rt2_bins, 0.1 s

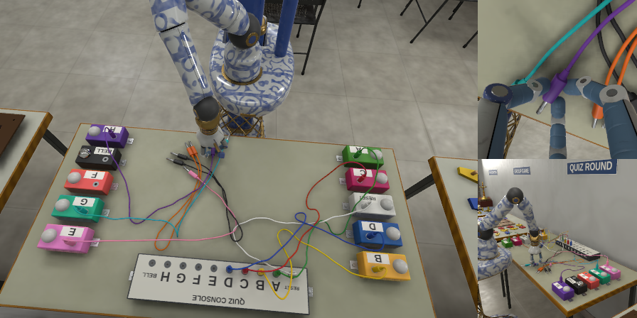R 363 -87 23, -6 0 -100, 2 -100 0, 16, tips 0 -17 145, 13 8 144, -13 9 144. Base. Camera 857 23 844, -49 -1 -87, -7 100 3

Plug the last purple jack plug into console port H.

0 130 127 142 128 124 128 253 128 128 128 128 128 128 128 128 128 128 128 128
